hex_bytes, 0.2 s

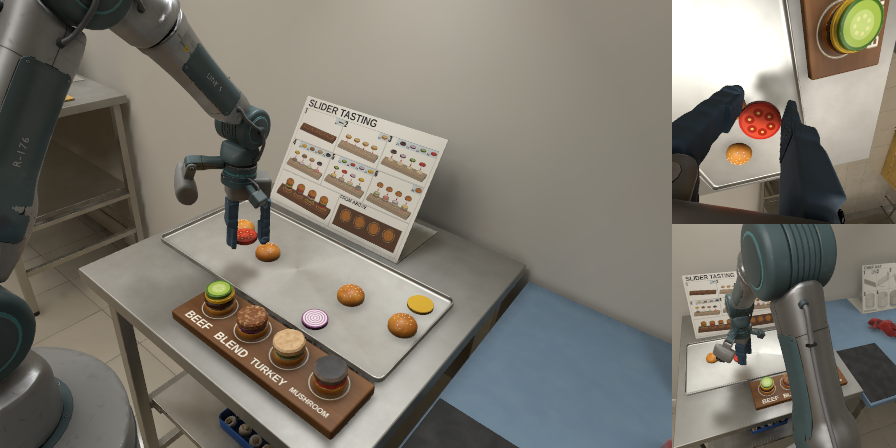R -174 556 819, -10 99 -4, -92 -10 -38, 48. Base. Camera 648, 3 52 85, 100 -6 0

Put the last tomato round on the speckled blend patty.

AC78877D8800800800888800800800
